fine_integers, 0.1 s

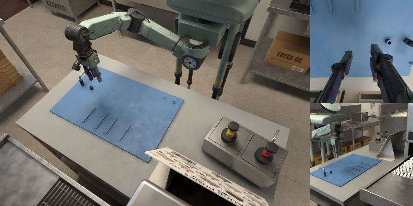R 600 -352 1056, -1 1 -100, -1 -100 -1, 34. Base. Camera 1031 275 1774, -49 -33 -81, -50 86 -5
59995,-35193,105622,-31307,89,102,3372,0,0,0

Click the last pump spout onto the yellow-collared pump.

59894,-40595,104222,-31402,3,8,3373,1,13,-2
